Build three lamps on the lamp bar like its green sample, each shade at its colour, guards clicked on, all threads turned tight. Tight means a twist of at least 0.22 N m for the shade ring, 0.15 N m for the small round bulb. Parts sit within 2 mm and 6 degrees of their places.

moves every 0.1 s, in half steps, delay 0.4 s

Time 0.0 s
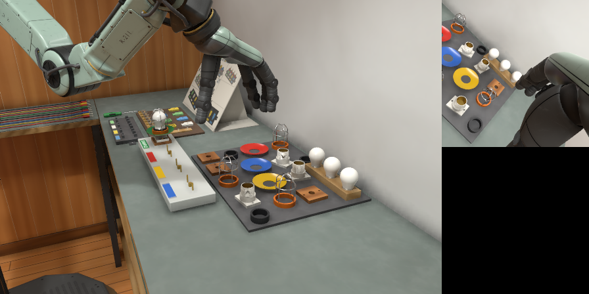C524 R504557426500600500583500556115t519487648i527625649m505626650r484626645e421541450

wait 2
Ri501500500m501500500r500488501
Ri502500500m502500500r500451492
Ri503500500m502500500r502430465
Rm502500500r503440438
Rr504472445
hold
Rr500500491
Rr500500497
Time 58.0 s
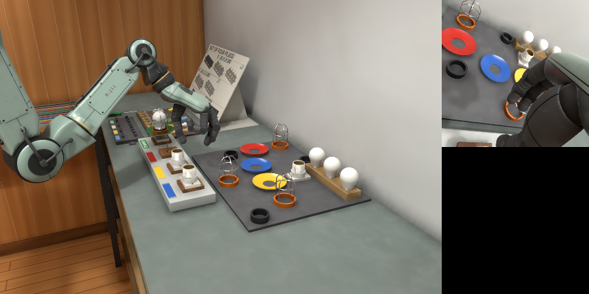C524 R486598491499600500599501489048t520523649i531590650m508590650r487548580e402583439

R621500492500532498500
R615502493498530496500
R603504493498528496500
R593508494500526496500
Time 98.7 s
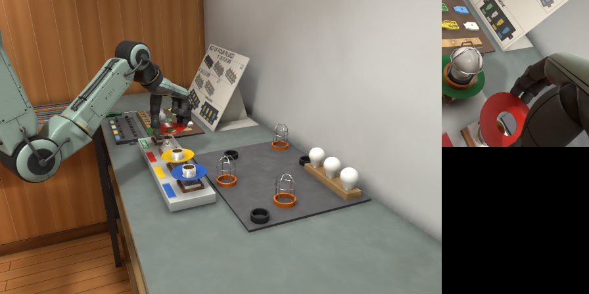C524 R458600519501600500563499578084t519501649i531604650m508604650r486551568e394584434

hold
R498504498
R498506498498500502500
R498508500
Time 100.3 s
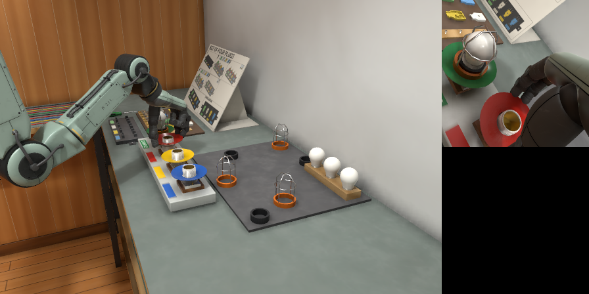C524 R457607519500600500563500578084t519501649i531604650m508605650r486551568e392585432

hold
Rt502510501i499494500r500501500
R500498500t501504500i500497500m500498500
R500494500t499500500i500501500m500501500r500499500
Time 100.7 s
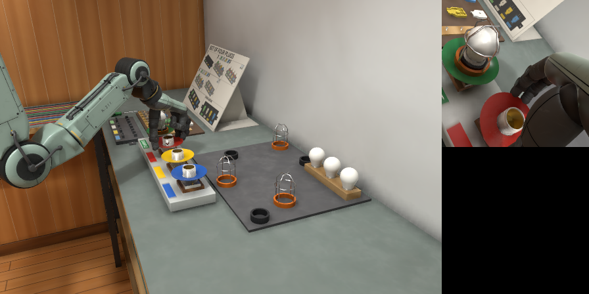C524 R458609519500600500563500578084t519501649i531604650m508604650r486551568e392585432

R500492500t499500500r500499500
Rt499500500i500501500m500501500
Rt500499500i500501500m500501500
Rt500498500i500503500m500503500
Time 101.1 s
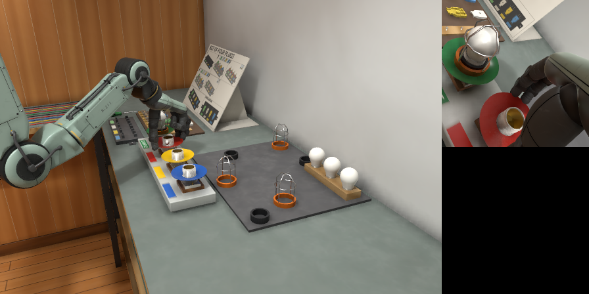C524 R458609519500600500563500578086t520500648i531605650m508605650r486551568e392585432

Rt500494500i500507500m500507500r500499502
Rt500495500i500509500m500509500r500499506
Rt500498500m500506500r500500508
R500496500t500504500i500496500m500497500r501499510
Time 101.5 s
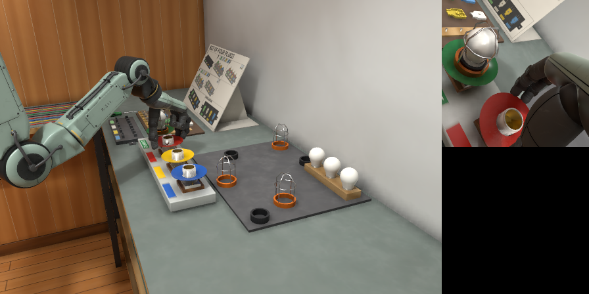C524 R458608519500600500563500578089t519499648i531606650m508607650r486550568e392585432

R500480500t500507500i500491500m500491500
R504462500t500510500i500488500m500488500
R518444501t500510500i500489500m500489500
R536436502t500511500i500489500m500489500
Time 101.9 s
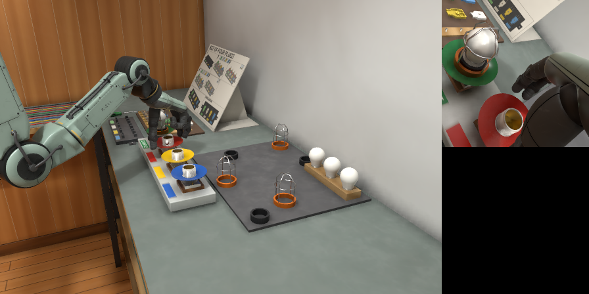C524 R457607519500600500563500578096t519497648i531611650m509612650r486549578e392585432

R562456504t500511500i500495500m500495500
R586486506t500511500i500495500m500495500
R604512507t500502500i500498500m500498500
R612528507t500504500i500495500m500495500r500500498
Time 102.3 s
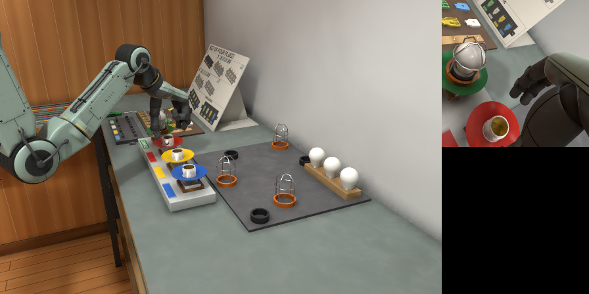C524 R461597519500600500563500578072t519508648i531599650m508599650r487548580e397583438

R614538507t500501500i500499500m500498500r499500500
R612544507t500501500
R592558506t500502500m500501500r500500501
R566570504502500496500
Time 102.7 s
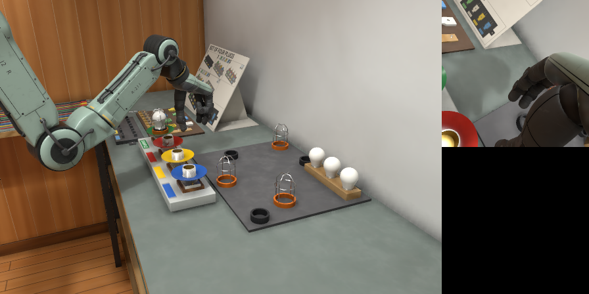C524 R483598521499600499563501578060t519515649i531594650m508594650r487549579e410579445

R536566502
R512550501
R502528500
hold
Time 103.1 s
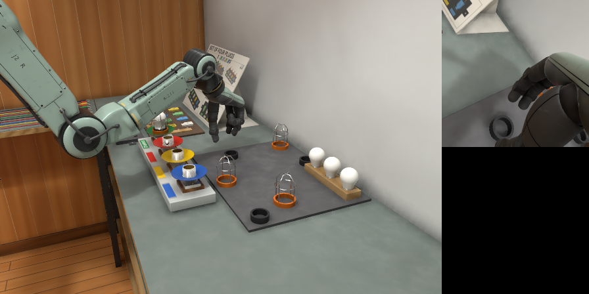C524 R504612522499600500563501578056t519518649i531594650m508594650r487549580e421575448

hold
R498500500
hold
hold
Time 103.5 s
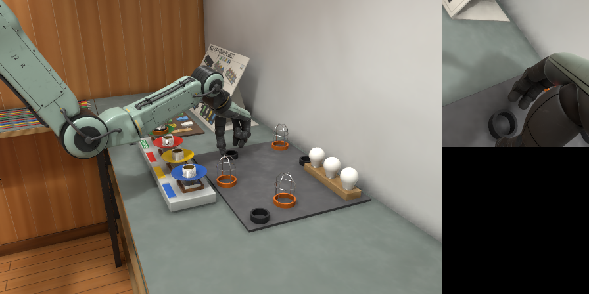C524 R505617522500600500563500578056t519519649i531594650m508594650r487549580e420575447

R500510500
R500520500t500502500i500498500m500498500
R498524500t500505500i500495500m500495500
R498520500t500508500i500492500m500492500
